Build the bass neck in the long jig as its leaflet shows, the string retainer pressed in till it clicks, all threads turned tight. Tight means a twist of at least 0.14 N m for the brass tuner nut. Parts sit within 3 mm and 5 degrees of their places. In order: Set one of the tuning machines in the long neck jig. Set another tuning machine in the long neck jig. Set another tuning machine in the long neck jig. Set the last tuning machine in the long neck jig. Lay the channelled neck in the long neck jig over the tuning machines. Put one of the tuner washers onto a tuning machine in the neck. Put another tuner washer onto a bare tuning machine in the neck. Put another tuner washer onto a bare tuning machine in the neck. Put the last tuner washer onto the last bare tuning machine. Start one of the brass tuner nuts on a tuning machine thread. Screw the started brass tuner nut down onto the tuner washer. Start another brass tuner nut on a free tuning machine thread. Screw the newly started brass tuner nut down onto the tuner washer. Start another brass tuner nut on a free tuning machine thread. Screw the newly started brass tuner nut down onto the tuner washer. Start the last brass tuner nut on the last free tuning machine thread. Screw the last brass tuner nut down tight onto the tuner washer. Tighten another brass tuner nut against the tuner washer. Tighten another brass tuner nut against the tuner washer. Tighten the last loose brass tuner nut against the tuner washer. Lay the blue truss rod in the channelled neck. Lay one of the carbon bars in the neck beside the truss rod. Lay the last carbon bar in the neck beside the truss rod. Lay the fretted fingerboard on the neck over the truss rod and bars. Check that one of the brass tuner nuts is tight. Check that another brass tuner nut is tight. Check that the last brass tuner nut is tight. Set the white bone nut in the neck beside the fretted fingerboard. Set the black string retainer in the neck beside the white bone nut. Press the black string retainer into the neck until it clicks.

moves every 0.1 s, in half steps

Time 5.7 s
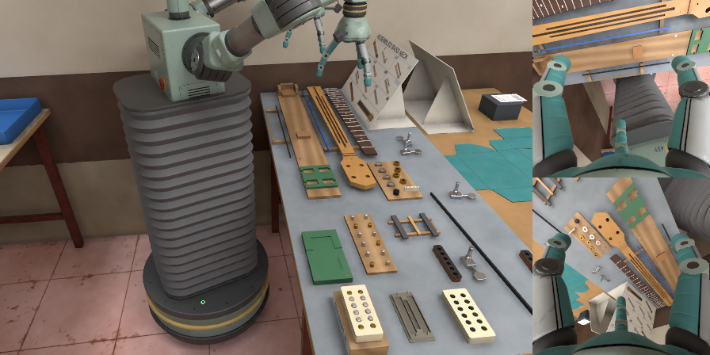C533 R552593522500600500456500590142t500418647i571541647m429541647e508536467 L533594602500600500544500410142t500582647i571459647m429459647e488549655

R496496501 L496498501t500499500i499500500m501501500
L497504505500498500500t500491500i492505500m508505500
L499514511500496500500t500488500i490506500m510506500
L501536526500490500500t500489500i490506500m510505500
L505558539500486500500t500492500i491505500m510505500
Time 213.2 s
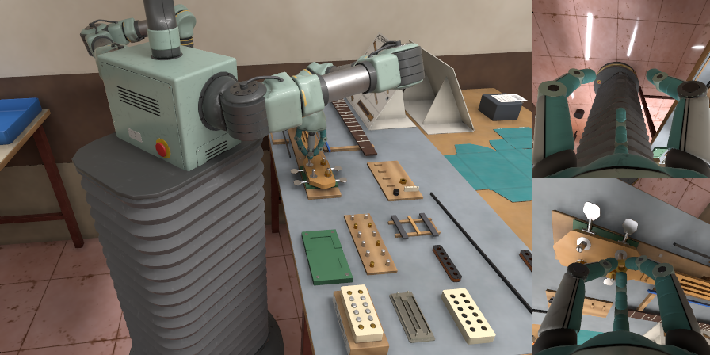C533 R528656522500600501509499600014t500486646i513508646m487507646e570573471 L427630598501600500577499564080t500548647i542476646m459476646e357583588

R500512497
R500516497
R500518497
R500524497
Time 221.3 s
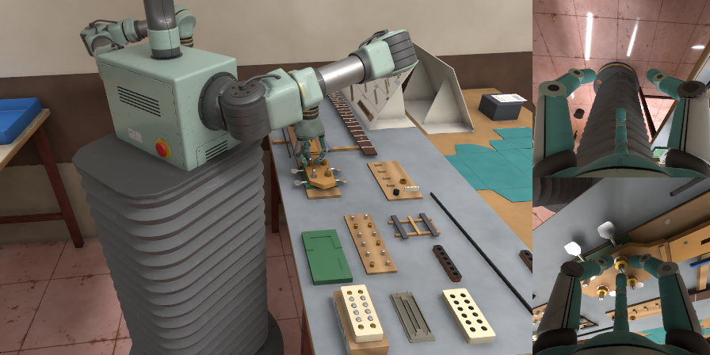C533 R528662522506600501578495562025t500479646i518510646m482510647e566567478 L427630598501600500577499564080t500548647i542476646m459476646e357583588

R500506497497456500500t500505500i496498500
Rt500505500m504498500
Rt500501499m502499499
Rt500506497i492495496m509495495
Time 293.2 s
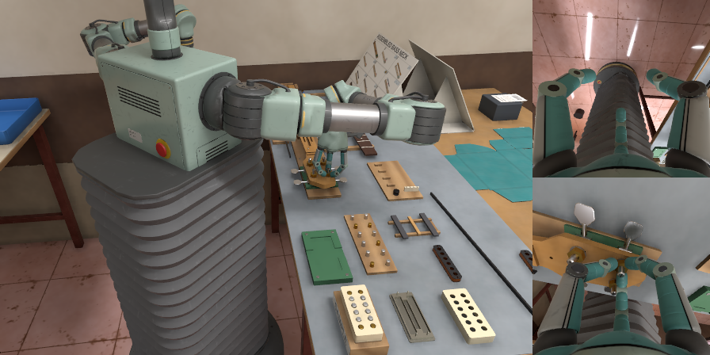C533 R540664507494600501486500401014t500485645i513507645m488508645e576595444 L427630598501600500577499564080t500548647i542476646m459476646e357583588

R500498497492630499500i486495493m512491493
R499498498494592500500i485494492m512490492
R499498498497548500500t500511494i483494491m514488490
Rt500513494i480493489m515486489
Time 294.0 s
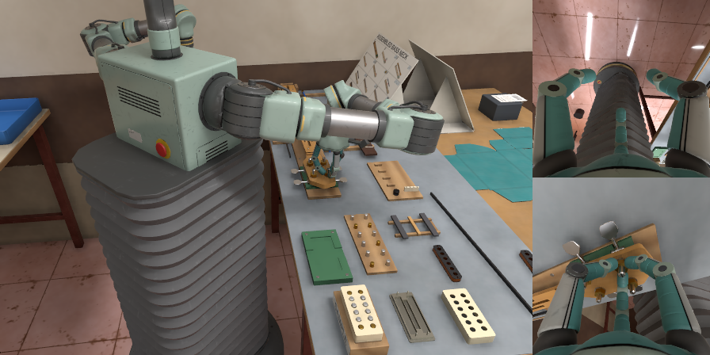C533 R540664507494600501425496434013t500486645i514506645m489509645e575599444 L427630598501600500577499564080t500548647i542476646m459476646e357583588

R497498497501526489500t500520488i470489479m524480479
R497498497499534490500i470489479
R497498497500538494500
R500498497499538498500
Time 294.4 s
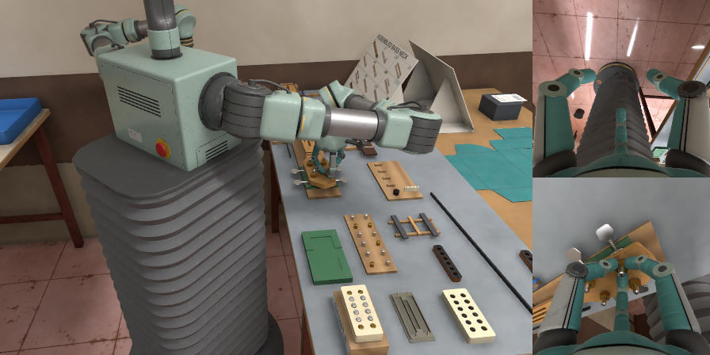C533 R540664507499600501416500445013t500486645i514506645m489509645e575600445 L427630598501600500577499564080t500548647i542476646m459476646e357583588

R500498497500538500500
R500496497500538500500
R500496497500538500500
R500498497500538500500i469490479m523480480
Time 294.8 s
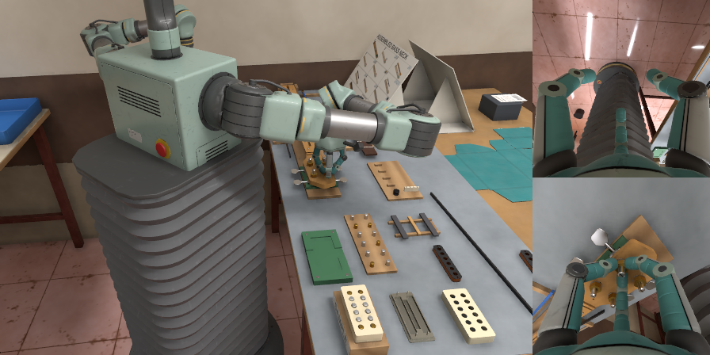C533 R540664507500600501406500465013t500486645i513506645m489509645e575602445 L427630598501600500577499564080t500548647i542476646m459476646e357583588

R500498497500538500500
R499498498500538500500
R499498498500536500500
R499496498501526502500
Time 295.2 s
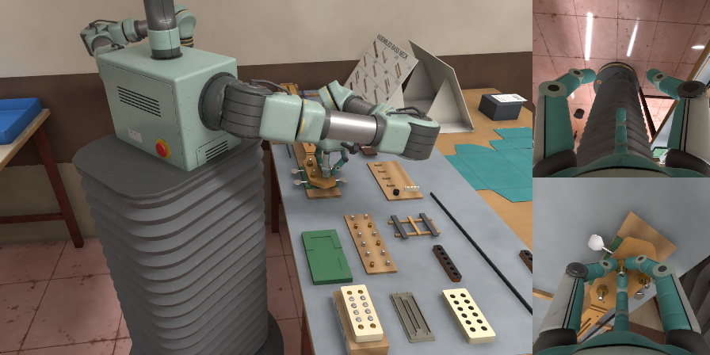C533 R540664507500600501401500487013t500486645i513506645m489509645e574603445 L427630598501600500577499564080t500548647i542476646m459476646e357583588

hold
Rt501520488m522479480
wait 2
Rt501520488i468491479m522478480
R500498497500504500500
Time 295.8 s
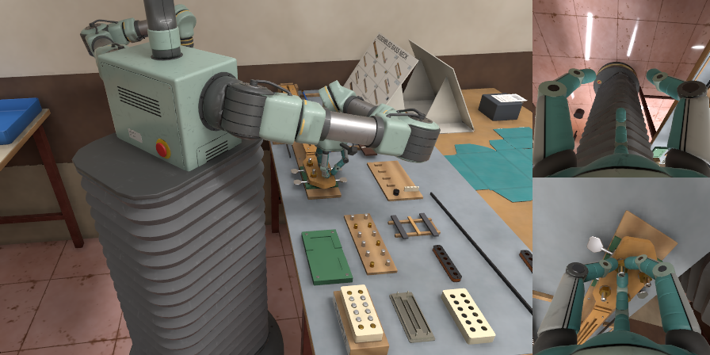C533 R540664507500600502400500495013t500486645i514506645m489509645e574604444 L427630598501600500577499564080t500548647i542476646m459476646e357583588

R500498497500516500500
R499498498500528500500
R499498498500528500500
Rt501520488i467492478m521477479
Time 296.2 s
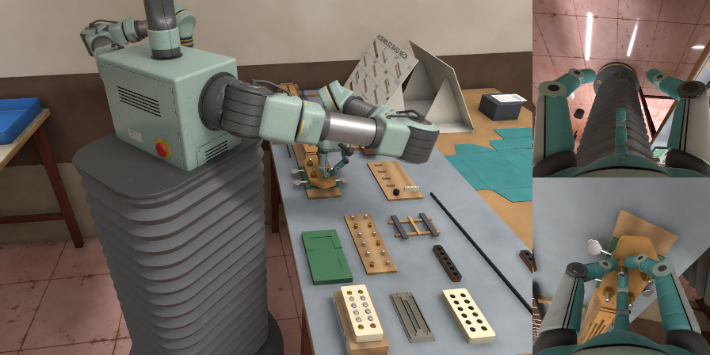C533 R540664507500600501400500507013t500486645i514505645m489509645e574605444 L427630598501600500577499564080t500548647i542476646m459476646e357583588

hold
hold
R500498497500518500500
R500498497500530500500
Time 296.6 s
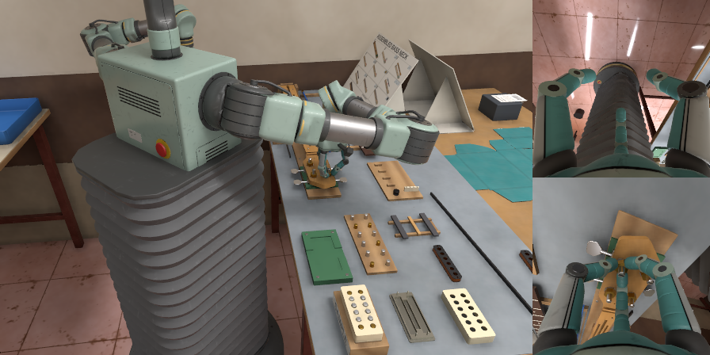C533 R540664507500600501401500512013t500486645i514506645m489509645e574605444 L427630598501600500577499564080t500548647i542476646m459476646e357583588

R500498497500530500500t501520488i467493478m521476480
hold
hold
hold
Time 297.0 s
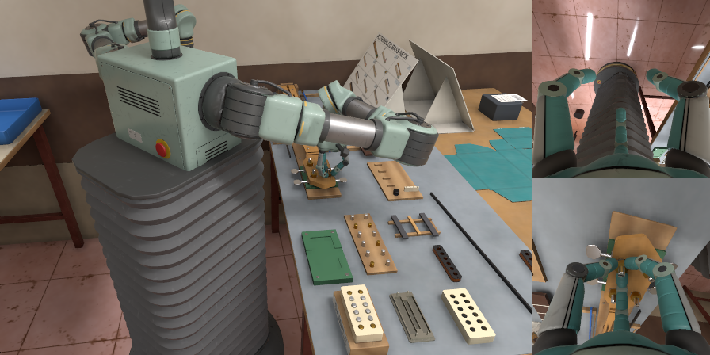C533 R540664507500600501402500522013t500486645i513507645m488508645e574606444 L427630598501600500577499564080t500548647i542476646m459476646e357583588

R499498498500518500500t501520488i467493478m521476479
R499498498500530500500t501520488
R499498498500530500500t501520488
Rt501520488
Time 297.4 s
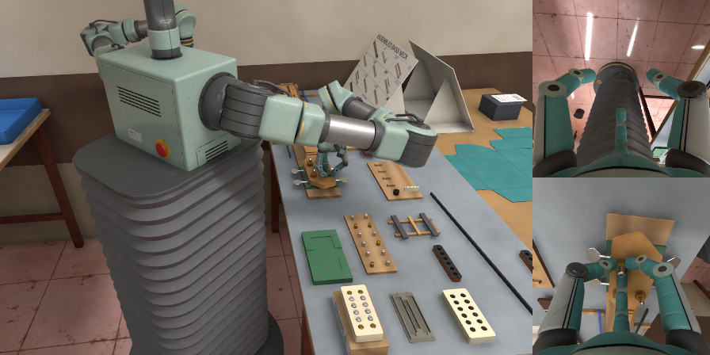C533 R540664507500600501406500533013t500486645i513507645m488508645e573607444 L427630598501600500577499564080t500548647i542476646m459476646e357583588

Rt501520488
Rt501520488
Rt501520488i467493478m521476479
Rt501520488
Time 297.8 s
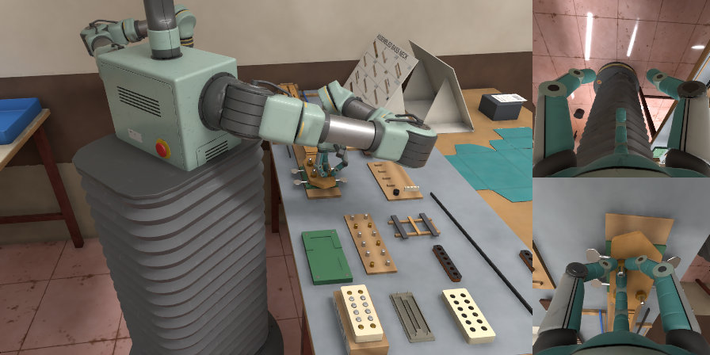C533 R540664507500600501406500535013t500486645i513507645m488507645e573607444 L427630598501600500577499564080t500548647i542476646m459476646e357583588

Rt501520488
Rt501520488i468493478
Rt501520488
R500498500t501520488
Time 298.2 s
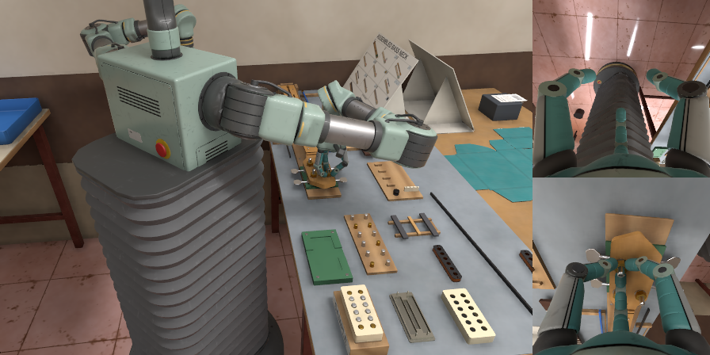C533 R540664507500600501406500535013t500486645i512508645m487506645e573607444 L427630598501600500577499564080t500548647i542476646m459476646e358583588

Rt501520488m523478479
Rt501520488i470491479
Rt501520488m523479479
Rt501520488i470490479
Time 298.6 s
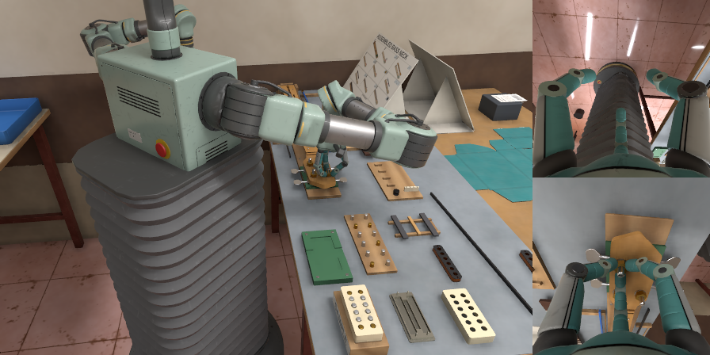C533 R540664507500600501406500535013t500485645i511509645m487506645e573607445 L427630598501600500577499564080t500548647i542476646m459476646e358583588

R500498500501510502500t501520488i471489479
R500498500501526502500t501520488m524480479
R500498500501532502500t501521488
Rt501521488
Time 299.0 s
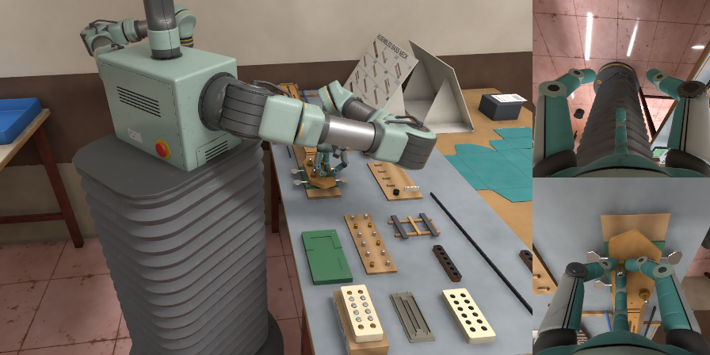C533 R540664507500600501410499544013t500485645i512508645m487507645e573608444 L427630598501600500577499564080t500548647i542476646m459476646e358583588

Rt501520488
Rt501520488
Rt501520488i470489479
Rt501520488
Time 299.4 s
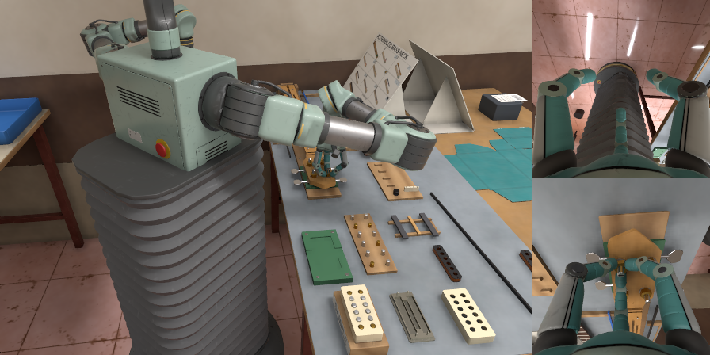C533 R540664507500600501412499548013t500485645i512508645m487507645e573609444 L427630598501600500577499564080t500548647i542476646m459476646e358583588

R500498500500510500500t501521488
R500498500500524500500t501521488i471489479
R500498500500530500500t501520488
Rt501521488
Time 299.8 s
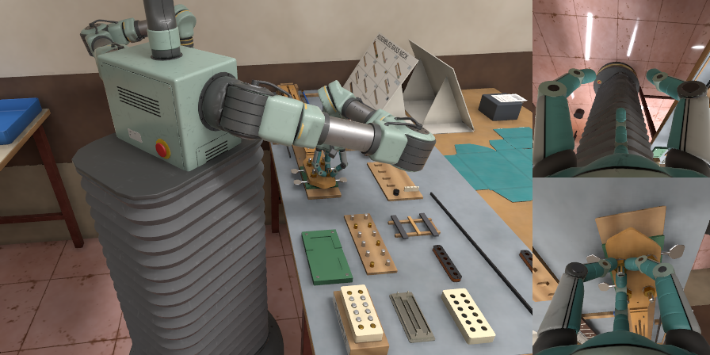C533 R540664507500600501418499557013t500485645i513507645m488507645e573609444 L427630598501600500577499564080t500548647i542476646m459476646e358583588

Rt501521489
Rt501521489
Rt501521488
hold
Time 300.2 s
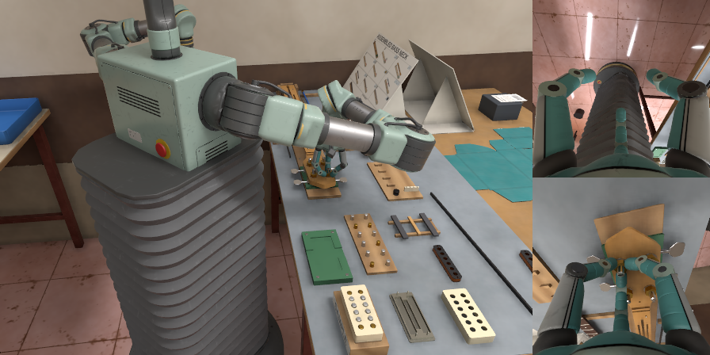C533 R540664507500600501419500559013t500485645i513507645m488507645e573610444 L427630598501600500577499564080t500548647i542476646m459476646e358583588

Rt501511494i484494491m513489491
Rt500500501i500499500m501500500
Rt500498500i501501500m499501500
Rt500497500i501501500m497501500
Ri501502499
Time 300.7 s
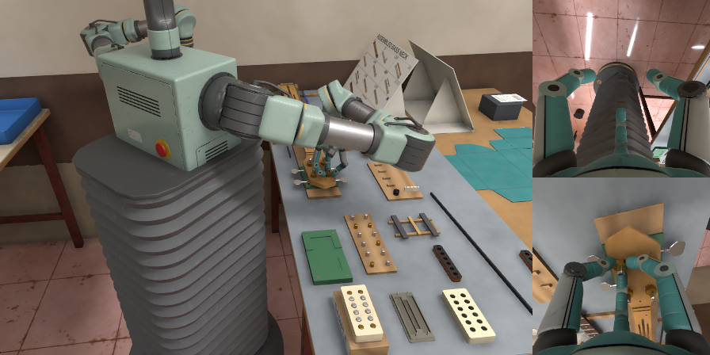C533 R540664507500600501420499559018t500482646i516508645m486509645e573610444 L427630598501600500577499564080t500548647i542476646m459476646e358583588

Rt500498500
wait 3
R500496497t500498500
hold
hold
Rt500499501i501501501m498501501
Ri502501501m497502501
Rt500499501i502501502m497502501
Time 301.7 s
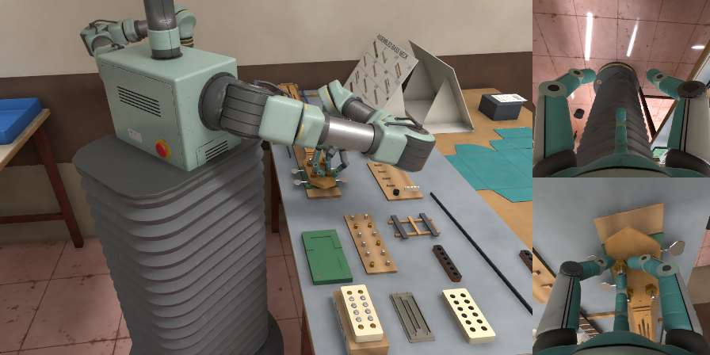C533 R540664507500600501420499560023t500479646i517510645m484510646e573610444 L427630598501600500577499564080t500548647i542476646m459476646e357583588

Ri502501501
R499492498m498501500
R499482498500498500500
R499468498500486500500m499500500
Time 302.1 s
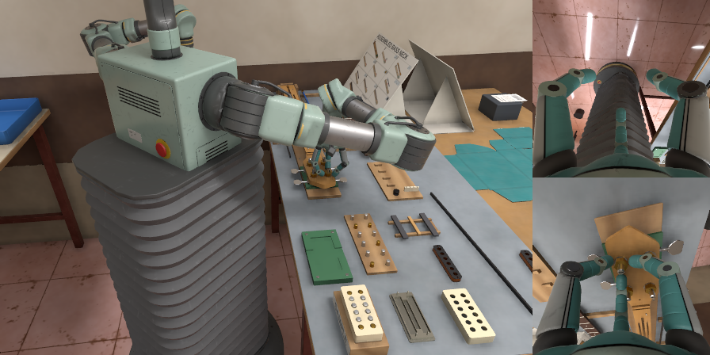C533 R540662507500600501419499559027t500479646i519511646m481511646e573609445 L427630598501600500577499564080t500548647i542476646m459476646e357583588

R498460504500460500500
R499460508502430499500
R498466513502402499500
R498474515500386500500
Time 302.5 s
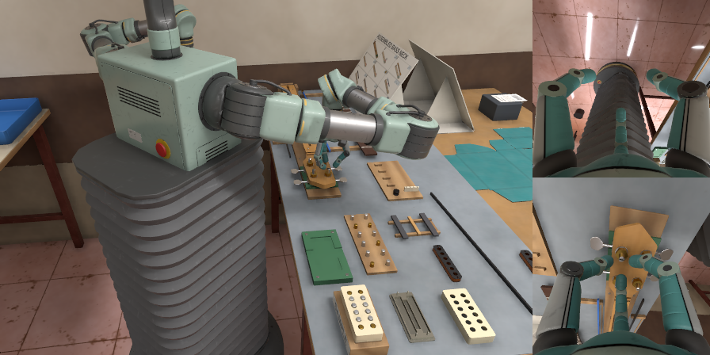C533 R540656509500600502402500521027t500479647i519511646m481511646e574603447 L427630598501600500577499564080t500548647i542476646m459476646e357583588

R497480518499378498500
R497486518499376498500
R497490518500374497500
R498492515500374500500
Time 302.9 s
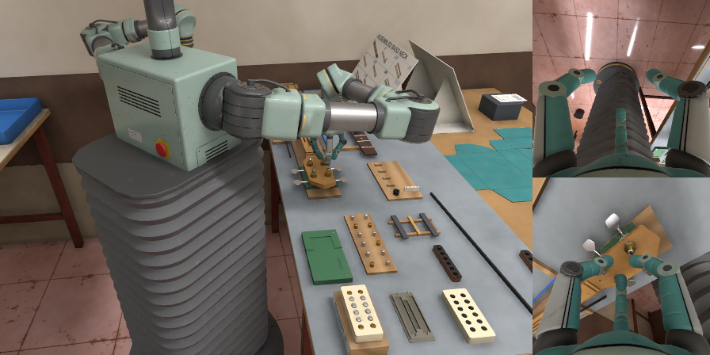C533 R540654512500600501409500459027t500479647i519511646m481511646e575596451 L427630598501600500577499564080t500548647i542476646m459476646e357583588

R498494515500374500500
R498494515500376500500
R496496517502376499500
R497498518502374499500
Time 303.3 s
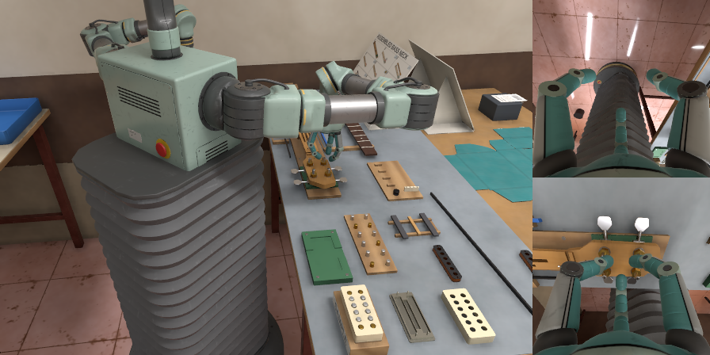C533 R539654516500600501469501405027t500479647i519511646m481511646e575590455 L427630598501600500577499564080t500548647i542476646m459476646e357583588

R499500517500374500500
R499502517499374498500
R498504515499376498500
R496506517500376500500
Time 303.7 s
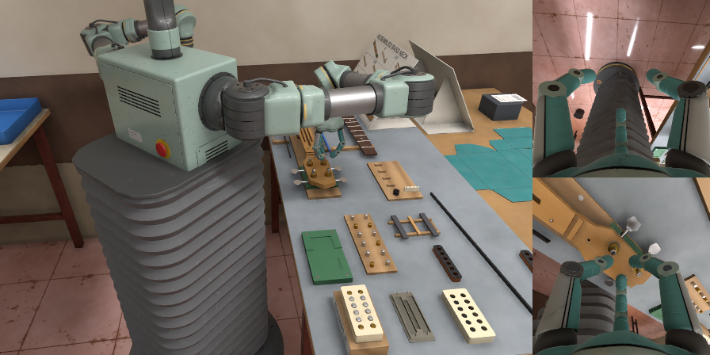C533 R539654519501600500542500409027t500479647i519511646m481511646e574585459 L427630598501600500577499564080t500548647i542476646m459476646e357583588

R498510515500374500500
R498512515500378500500
R499518514500386500500
R498520513500404500500
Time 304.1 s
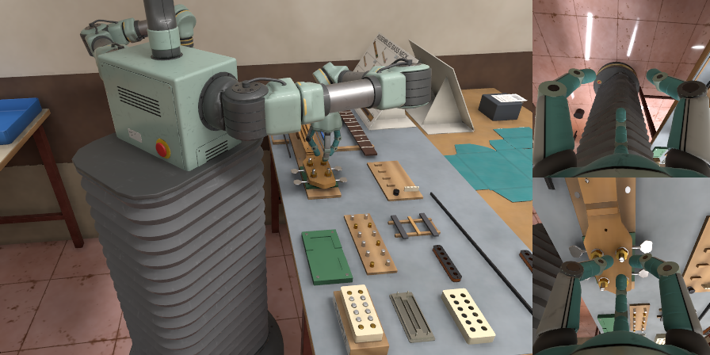C533 R539657522501600500587499451027t500479647i519511646m481511646e573581463 L427630598501600500577499564080t500548647i542476646m459476646e357583588

R499524508500428500500
R500520506500454500500
R500514500500476500500
hold
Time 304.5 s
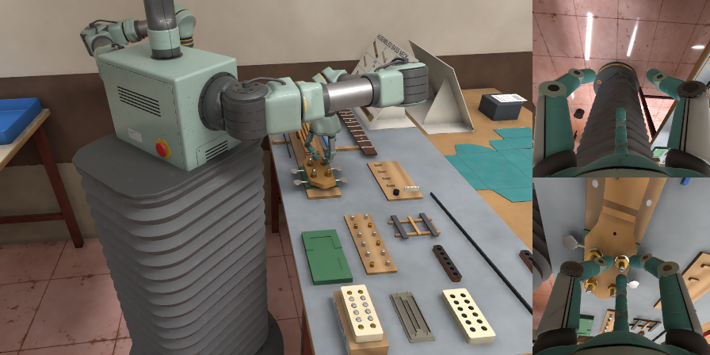C533 R538661523501600500599499484027t500479647i519511646m481511646e572581465 L427630598501600500577499564080t500548647i542476646m459476646e357583588

hold
hold
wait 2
R502498499501500504500
R502500499502500509500
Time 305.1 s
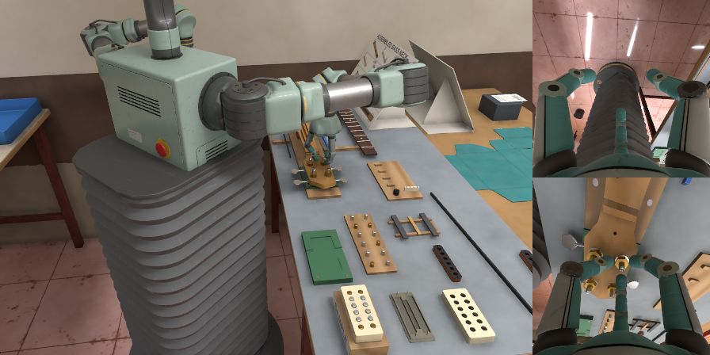C533 R539661523500600500599500484027t500479647i519511646m481511646e573581465 L427630598501600500577499564080t500548647i542476646m459476646e357583588

R502504499502500509500
R500510497
R500512497500498503500
R500512497
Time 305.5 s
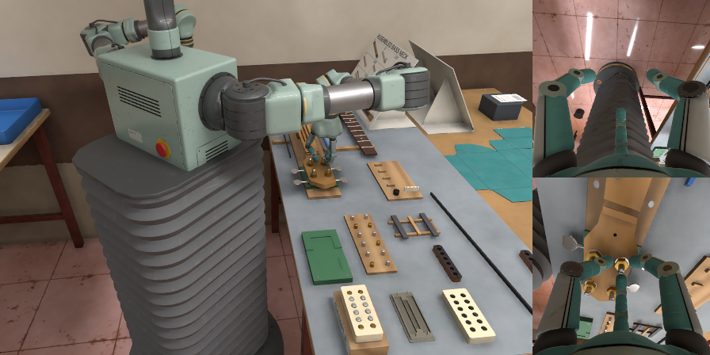C533 R539662523496600501599504485027t500479647i519511646m481511646e573583464 L427630598501600500577499564080t500548647i542476646m459476646e357583588

R500508497
hold
hold
Rt500504500i497499500m503499500
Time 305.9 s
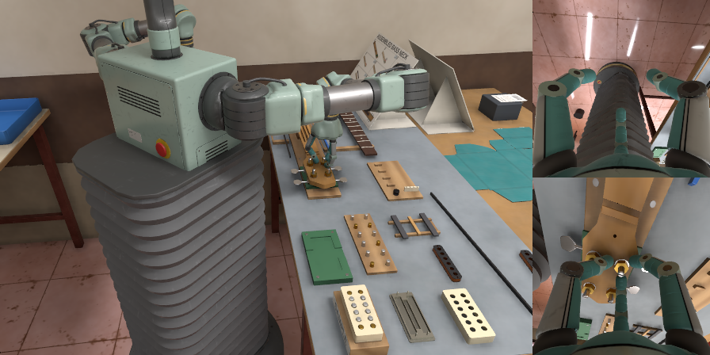C533 R539664523496600500599504485027t500479647i519511646m481511646e573584464 L427630598501600500577499564080t500548647i542476646m459476646e357583588

Rt500505500i497498500m503498500
Rt500505500i496498500m503498500
Rt500504500i497498500m503498500
Rt500502500i497498500m503498500
Rt500502499i498499499m502499499
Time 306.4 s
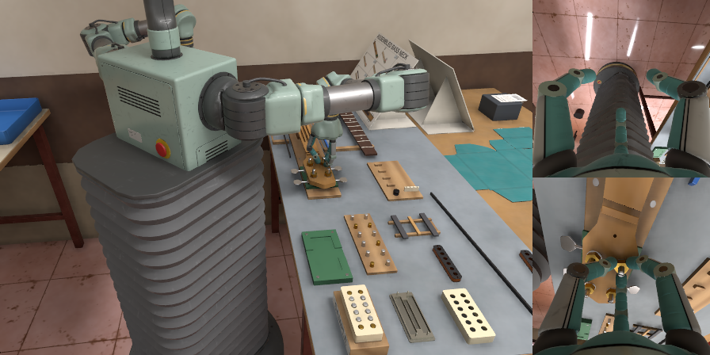C533 R539664523496600500599504485017t500484647i515508646m485509646e573584464 L427630598501600500577499564080t500548647i542476646m459476646e357583588

Rt500508496i490494495m510494495
Rt500515492i483490489m517490489
Rt500516491i481489488m519489488
hold
Rm517490489
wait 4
R500496497
hold
hold
R500496497500514503500
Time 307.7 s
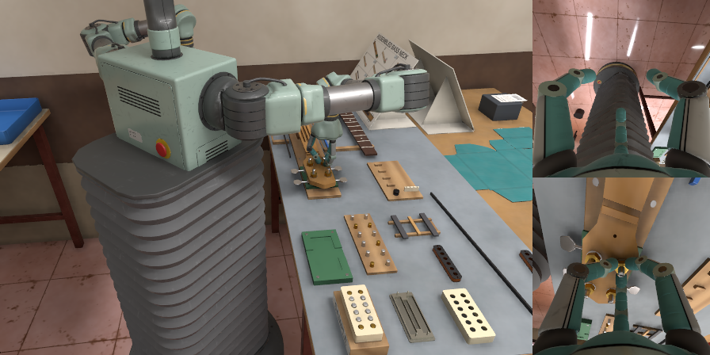C533 R539664523496600500599504485013t500486646i513507645m487508645e573584464 L427630598501600500577499564080t500548647i542476646m459476646e357583588

R502494496498532504500
R502496496495572504500
R500496497494608502500
R500496497493634501500
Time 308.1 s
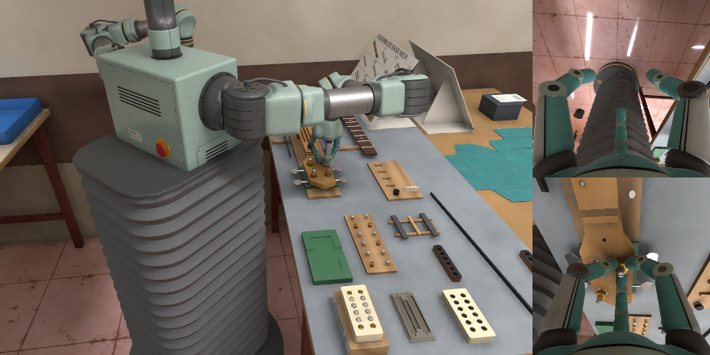C533 R539664523494600500583505444013t500486646i513507645m487508645e573587463 L427630598501600500577499564080t500548647i542476646m459476646e357583588

R500496497493644501500
R500496497492646499500
R499496496492646499500
R499496496490646501500
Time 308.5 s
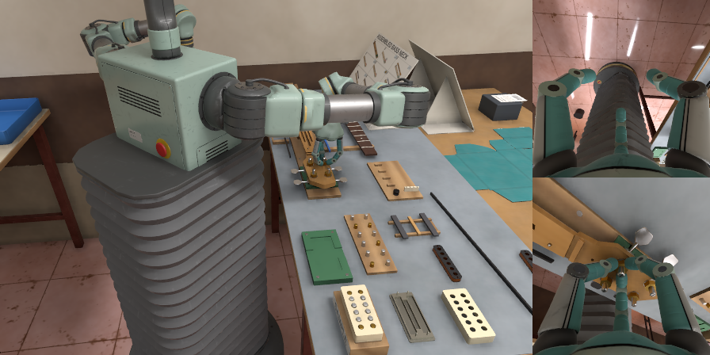C533 R539664523494600500512501401013t500486646i513507645m487508645e573592461 L427630598501600500577499564080t500548647i542476646m459476646e357583588

R499494496491646502500
R499496496491648502500
R499496496492640499500i481491488m516488489
R499496496494600500500
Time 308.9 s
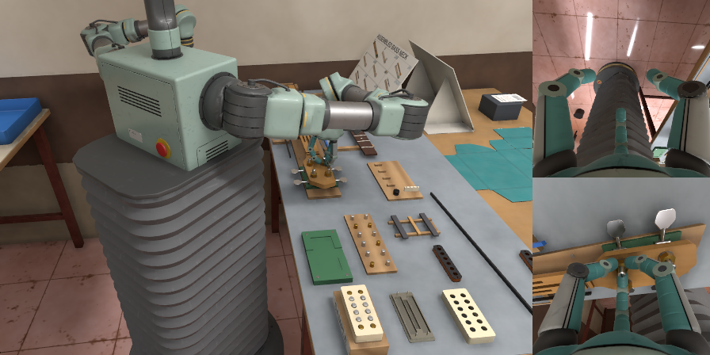C533 R539664524494600501441497419013t500486645i514506645m488509645e573598459 L427630598501600500577500564080t500548647i542476646m459476646e357583588

hold
R499496496498516501500i479493488m514486489
hold
hold
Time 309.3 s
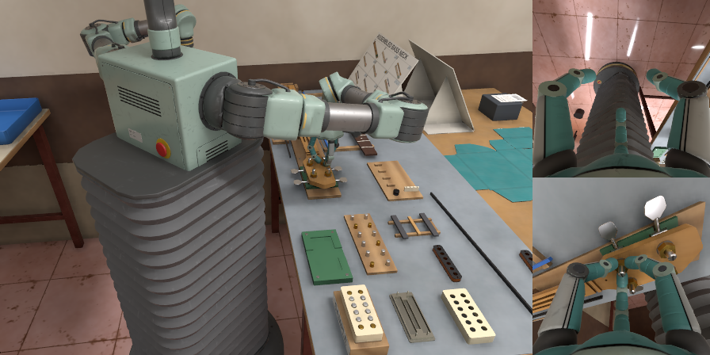C533 R539664524494600501424496435013t500486646i514506645m488509645e573600459 L427630598501600500577499564080t500548647i542476646m459476646e357583588

R499496496499512493500t500517490i476491485m517484486
R497498497499524487500t500521487i472488480m522482482
R497496497499534487500t500522487i471488479m523481481e496496517
R497496497500536494500
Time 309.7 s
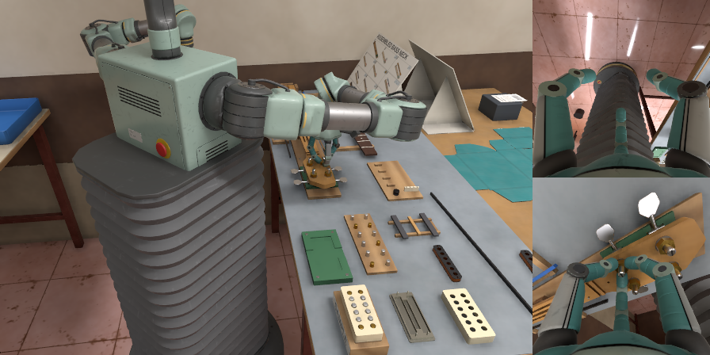C533 R539664523500600501416500446013t500486645i513506645m488508645e572600461 L427630598501600500577499564080t500548647i542476646m459476646e357583588

R499496496500536500500
R499496496500536500500
R499496496500538500500
R497496497500538500500
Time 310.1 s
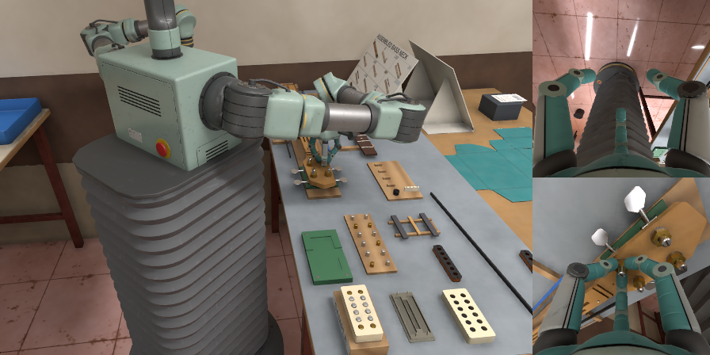C533 R539664523500600501407500462013t500486645i513506645m488508645e572601461 L427630598501600500577499564080t500548647i542476646m459476646e357583588

R499496496500538500500
R499496496500538500500
R499496496500538500500
R499496496498536501500t501522487i470490479m522479481
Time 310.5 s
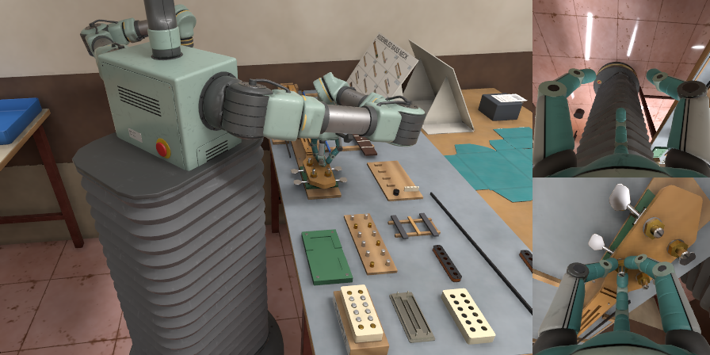C533 R539664524500600501401500487013t500486645i514505645m489509645e572603460 L427630598501600500577500564080t500548647i542476646m459476646e357583588

R499496496498526501500
hold
hold
Rt501522487i469491479m521478481
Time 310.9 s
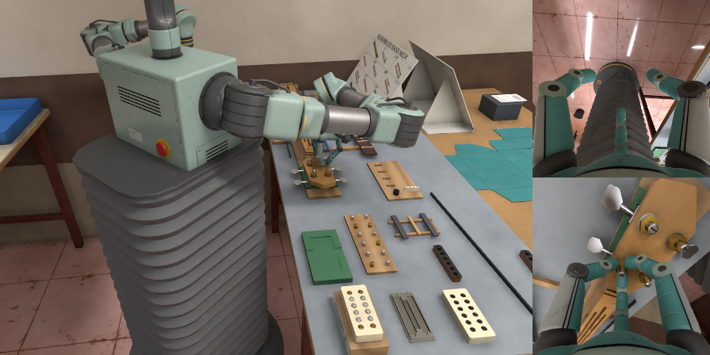C533 R539664523500600501400500495013t500486645i514506645m488509645e571604460 L427630598501600500577499564080t500548647i542476646m459476646e357583588

hold
R499496496500502500500
R499496496501516502500
R499496496501528502500
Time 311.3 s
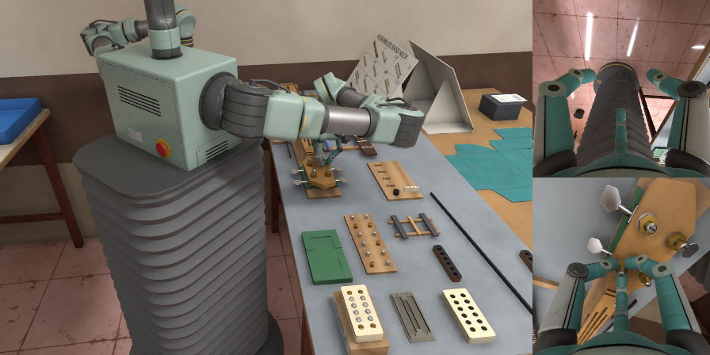C533 R539664523500600501400500499013t500486645i513506645m488508645e571604460 L427630598501600500577499564080t500548647i542476646m459476646e357583588

R499496496500526500500
R499496496500516500500
hold
Rt501522487i469491479m521478481
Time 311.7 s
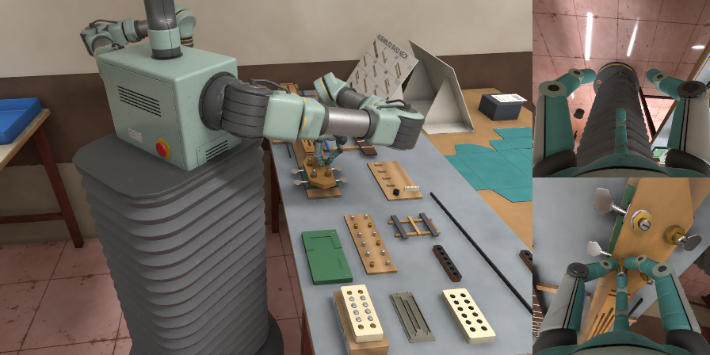C533 R539664523500600501400500509013t500486645i513506645m488508645e571605460 L427630598501600500577499564080t500548647i542476646m459476646e357583588

hold
R497496497500504500500
R497496497500516500500
R497496497500528500500
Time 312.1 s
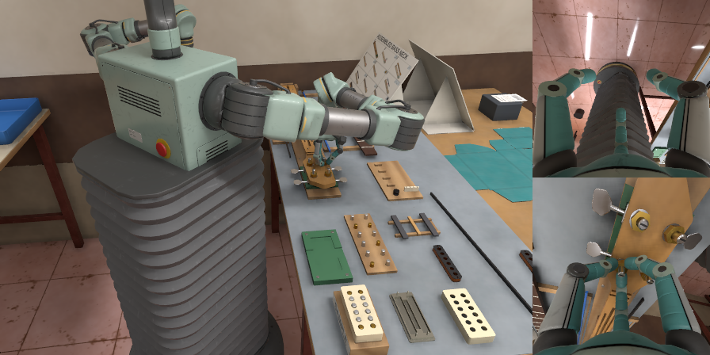C533 R539664523500600501401500513013t500486645i513506645m488508645e571605460 L427630598501600500577499564080t500548647i542476646m459476646e357583588

R499496496500526500500
hold
Rt501522487m521477481
hold
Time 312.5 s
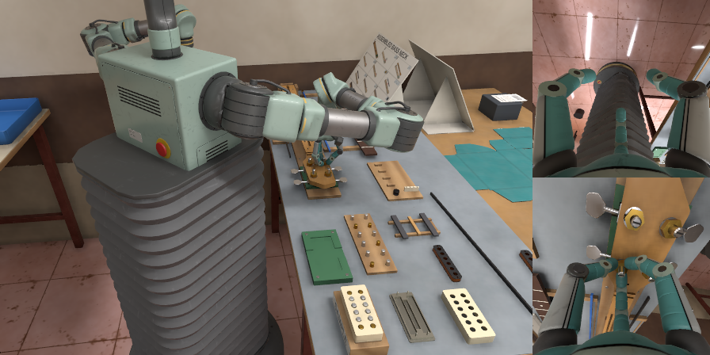C533 R539664523500600501402500522013t500486645i513506645m488508645e571606460 L427630598501600500577499564080t500548647i542476646m459476646e357583588

Rt501522487i469491479m521477480
R500496497500504500500t501522487
R499496498500518500500t501522487
R499496498500530500500t501522487
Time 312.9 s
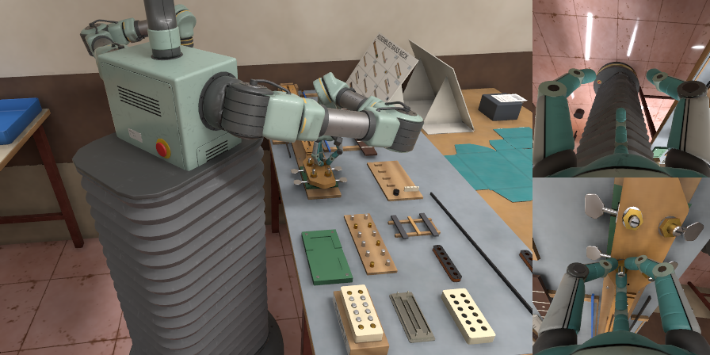C533 R539664523500600501404500527013t500486645i513506645m487507645e571606460 L427630598501600500577499564080t500548647i542476646m459476646e357583588

R499496498501528502500t501522487
Rt501522487i469492479m521477480
Rt501522487
Rt501522487
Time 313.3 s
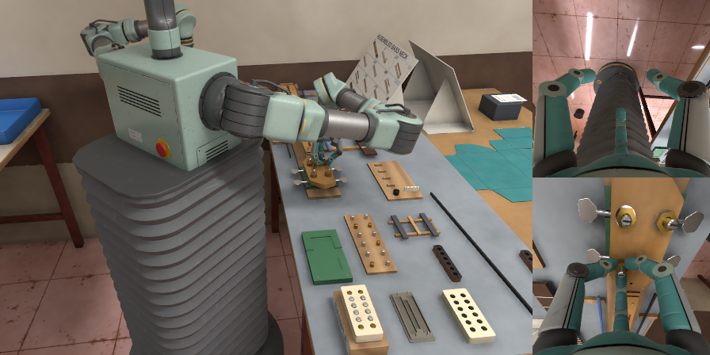C533 R539664523500600501406499535013t500486645i513507645m487507645e571608460 L427630598501600500577499564080t500548647i542476646m459476646e357583588

R500496497500502500500t501522487
R500496497500504500500t501522487
R500496497500518500500t501522487
R500496497500530500500t501522487
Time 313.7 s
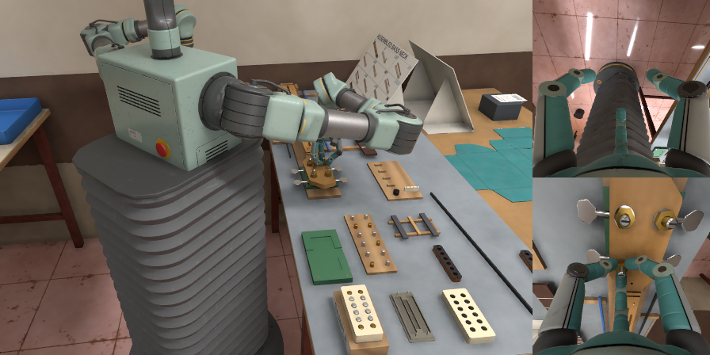C533 R539664523500600501408500540013t500486645i513507645m487507645e571608460 L427630598501600500577499564080t500548647i542476646m459476646e357583588

R499496498500528500500t501522487
Rt501522487
Rt501522487
R500496497500504500500t501522487
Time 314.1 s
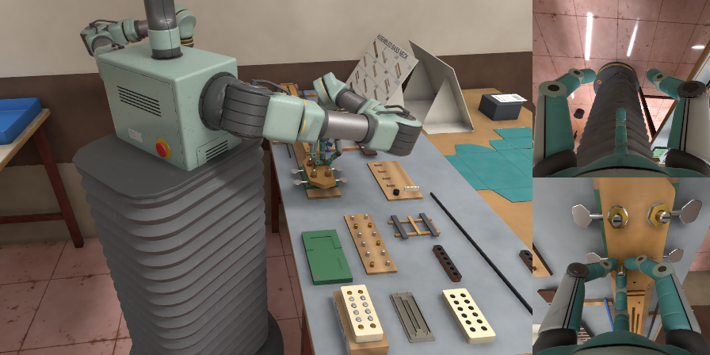C533 R539664523500600501412500548013t500486645i513507645m487507645e570609460 L427630598501600500577499564080t500548647i542476646m459476646e357583588

Rt501522487
Rt501522487
R500496497500504500500t501522487
R500496497501516502500t501522487m521477480
